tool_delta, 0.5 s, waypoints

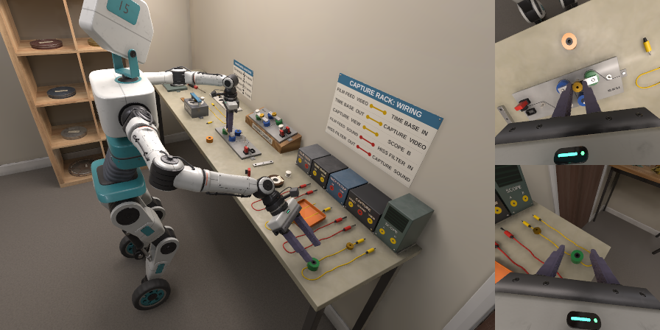R 258 749 614, 66 63 -41, -52 0 -85, 64. L -50 749 1411, 0 100 0, -29 0 96, 24. Base. Camera 818, 4 57 82, 100 -7 0

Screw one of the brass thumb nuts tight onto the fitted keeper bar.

R500500500 L501501500500500608476 B500500500
